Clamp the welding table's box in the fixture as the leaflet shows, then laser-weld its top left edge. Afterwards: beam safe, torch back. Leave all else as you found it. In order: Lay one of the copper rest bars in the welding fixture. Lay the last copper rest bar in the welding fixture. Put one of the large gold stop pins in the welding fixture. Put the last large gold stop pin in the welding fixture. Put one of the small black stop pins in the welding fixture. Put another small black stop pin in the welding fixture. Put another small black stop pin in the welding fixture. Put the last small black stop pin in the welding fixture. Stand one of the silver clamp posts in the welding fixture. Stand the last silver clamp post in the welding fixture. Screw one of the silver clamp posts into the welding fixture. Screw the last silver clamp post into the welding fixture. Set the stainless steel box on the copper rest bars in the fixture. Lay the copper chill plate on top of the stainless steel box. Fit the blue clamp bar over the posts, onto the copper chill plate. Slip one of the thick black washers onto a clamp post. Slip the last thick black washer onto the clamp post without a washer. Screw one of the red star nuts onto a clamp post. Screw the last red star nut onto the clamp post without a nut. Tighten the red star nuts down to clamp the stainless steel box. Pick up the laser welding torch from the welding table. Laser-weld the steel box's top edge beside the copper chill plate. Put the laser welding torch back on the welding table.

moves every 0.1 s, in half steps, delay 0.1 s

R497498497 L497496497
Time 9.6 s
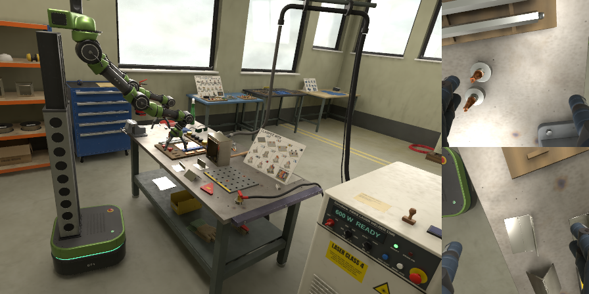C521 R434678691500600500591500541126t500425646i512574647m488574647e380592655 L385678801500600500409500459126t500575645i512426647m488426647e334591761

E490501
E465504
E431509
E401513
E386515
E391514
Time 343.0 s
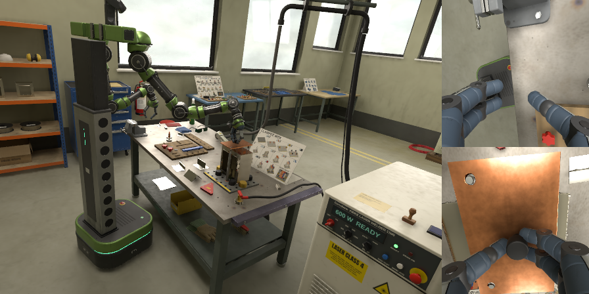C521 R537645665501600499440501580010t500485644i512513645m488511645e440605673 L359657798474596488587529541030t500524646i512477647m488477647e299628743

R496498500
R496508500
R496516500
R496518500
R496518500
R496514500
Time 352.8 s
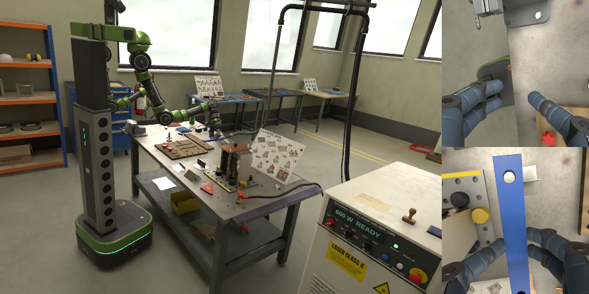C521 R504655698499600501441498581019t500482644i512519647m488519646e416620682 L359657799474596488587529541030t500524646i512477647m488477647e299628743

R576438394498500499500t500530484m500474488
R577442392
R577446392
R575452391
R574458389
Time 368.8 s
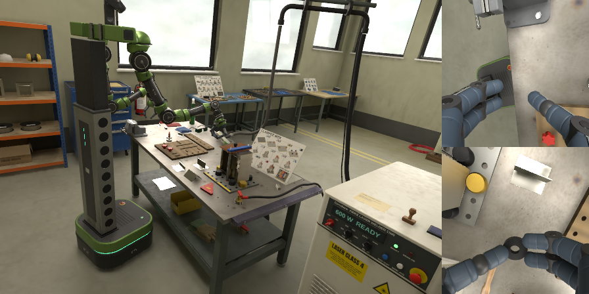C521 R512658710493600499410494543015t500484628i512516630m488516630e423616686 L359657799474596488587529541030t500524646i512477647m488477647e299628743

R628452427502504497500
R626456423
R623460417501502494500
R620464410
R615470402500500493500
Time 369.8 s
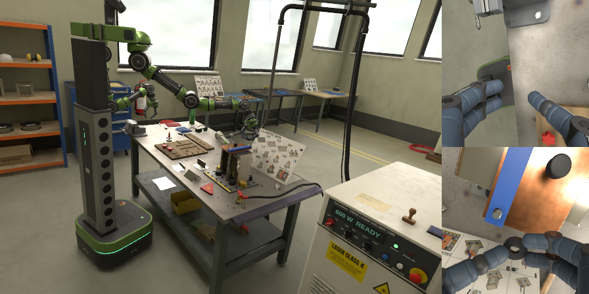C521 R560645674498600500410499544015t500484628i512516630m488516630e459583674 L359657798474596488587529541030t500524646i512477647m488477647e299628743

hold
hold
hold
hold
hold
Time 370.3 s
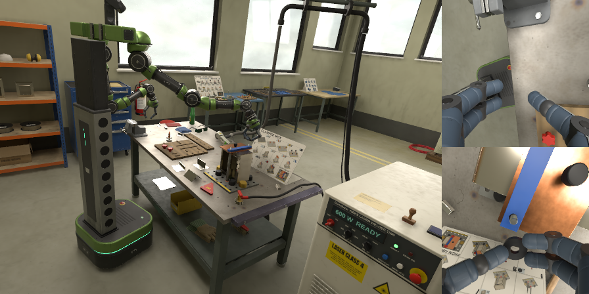C521 R561645673499600500410500544015t500484628i512516630m488516630e459583674 L359657799474596488587529541030t500524646i512477647m488477647e299628743

hold
R494496501
hold
hold
hold
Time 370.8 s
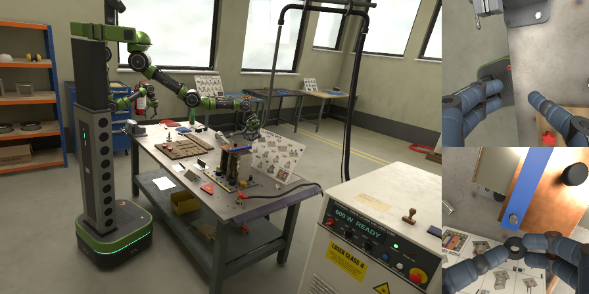C521 R561645673499600500410500544015t500484628i512516630m488516630e458584674 L359657799474596488587529541030t500524646i512477647m488477647e299628743

hold
R487502483
R481506467
R475514461
R480516468
R486512482
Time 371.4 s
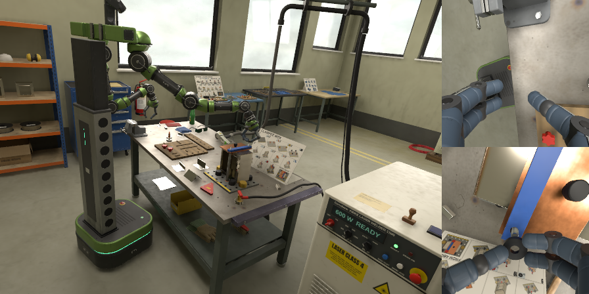C521 R558647668499600500410500544015t500484628i512516630m488516630e455589672 L359657798474596488587529541030t500524646i512477647m488477647e299628743

hold
hold
hold
hold
R496500500
R497504501
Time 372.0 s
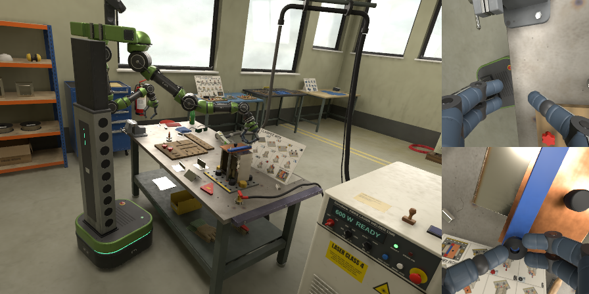C521 R557648667499600500410500544015t500484628i512516630m488516630e455589671 L359657799474596488587529541030t500524646i512477647m488477647e299628743

R497510501
R497512501
R497518501
R496520500
R496512500
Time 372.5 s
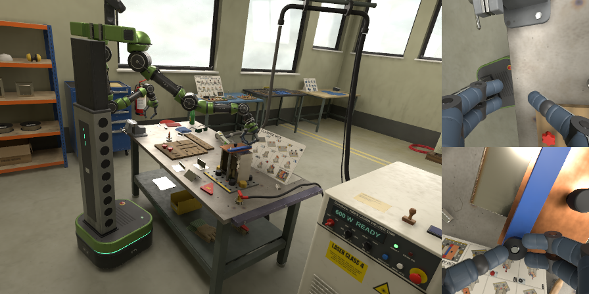C521 R557651667499600500410500544015t500484628i512516630m488516630e455589671 L359657799474596488587529541030t500524646i512477647m488477647e299628743

R496504500501500498500
hold
hold
hold
Rt500505497i500497499m500496498
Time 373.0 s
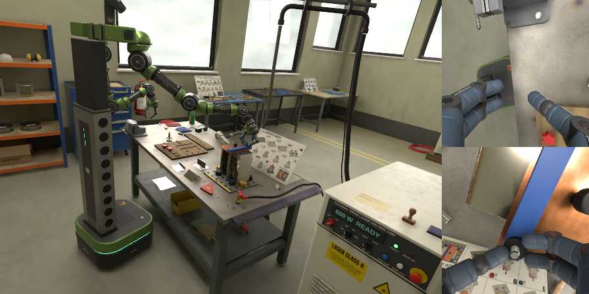C521 R557652667500600500410500544015t500484628i512516630m488516630e455589671 L359657799474596488587529541030t500524646i512477647m488477647e299628743

Rt500499500i500499500m500499500
Rt500498500i500502500m500502500
Rt500497500i500503500m500503500
Rt500496500i500505500m500505500
Rt500495500i500506500m500505500
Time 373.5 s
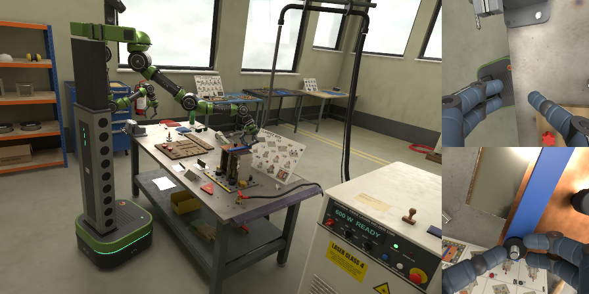C521 R557652667500600500410500544021t500481628i512518630m488519630e455589671 L359657798474596488587529541030t500524646i512477647m488477647e299628743

Rt500496501
Rt500497501
Rt500498501
hold
R497488498
R497472498
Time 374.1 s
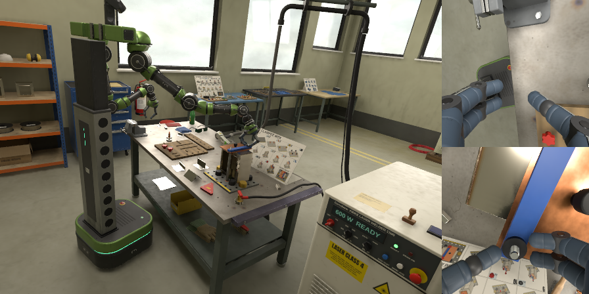C521 R557652667500600500410500544029t500476629i512523630m488523630e455589671 L359657799474596488587529541030t500524646i512477647m488477647e299628743

R497456498
R497444501
R496450500
R496466500
R496484500
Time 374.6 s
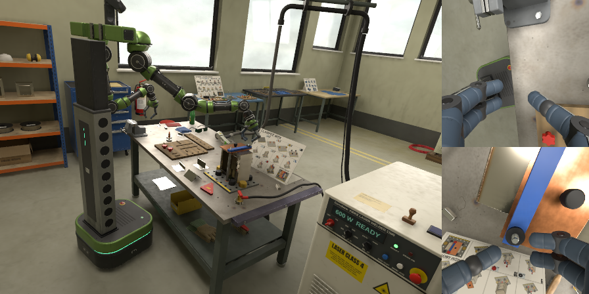C521 R557643667500600500410500544029t500476629i512523630m488523630e455590671 L359657799474596488587529541030t500524646i512477647m488477647e299628743

hold
hold
hold
R465494533t500496500i500504500m500504500
R431490565501498503500
R394494594
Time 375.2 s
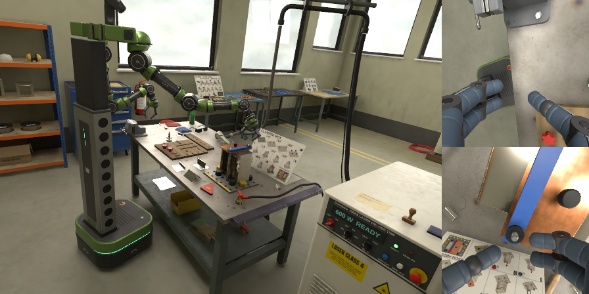C521 R555643669500600500410500544033t500474629i512524630m488524630e451594673 L359657798474596488587529541030t500524646i512477647m488477647e299628743

R377498602500498504500
R368510601501498503500t500499500i500501500m500501500
R365520599501498503500
R365528595501498503500
R364534592
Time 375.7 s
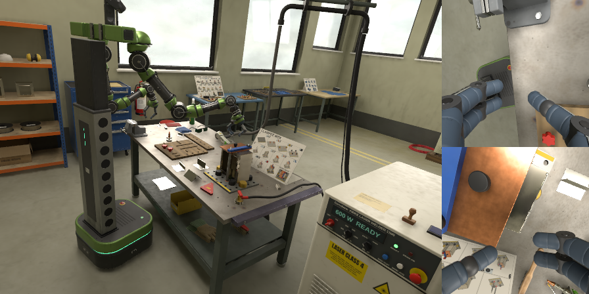C521 R530644690499600500410499543038t500472629i512527630m488527630e431612680 L359657799474596488587529541030t500524646i512477647m488477647e299628743

R364540592501498503500
R364544589
R364546589
R363548587500498500500
R364550585
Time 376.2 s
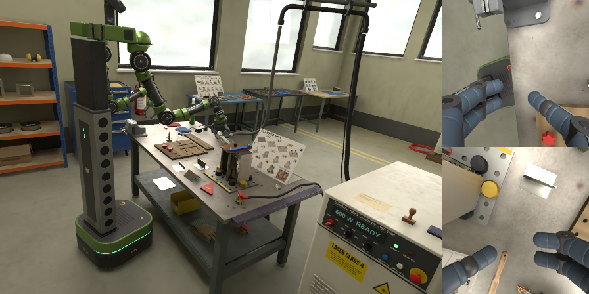C521 R502653709498600500409498542038t500472629i512527630m488527630e409622683 L359657799474596488587529541030t500524646i512477647m488477647e299628743

R365552583
R366552582502496501500
R366554582
R366556582503496499500
R367556580501496498500
